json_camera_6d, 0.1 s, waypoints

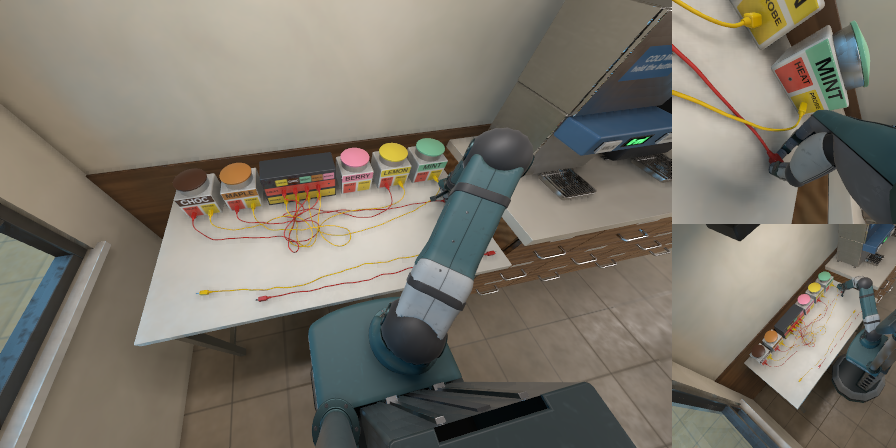R 467 -105 950, 39 58 72, 0 -78 63, 1, tips 16 35 124, 16 58 126, 7 44 67. Base. Head -12 55. Camera 733, 0 -57 -82
{"arm": {"position": [0.467, -0.105, 0.950], "rotation": [-0.921, 0.243, 0.304, 0.002, -0.778, 0.629], "gripper": 0.001, "thumb": [0.016, 0.035, 0.124], "index": [0.016, 0.058, 0.126], "middle": [0.007, 0.044, 0.067]}, "base": [0.000, 0.000, 0.000], "head": [-0.211, 0.959]}

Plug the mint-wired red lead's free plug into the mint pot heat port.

{"arm": {"position": [0.467, -0.107, 0.944], "rotation": [-0.921, 0.244, 0.303, 0.003, -0.774, 0.634], "gripper": 0.000, "thumb": [0.018, 0.060, 0.114], "index": [0.021, 0.033, 0.114], "middle": [0.007, 0.044, 0.066]}, "base": [0.000, 0.000, 0.001], "head": [-0.208, 0.957]}
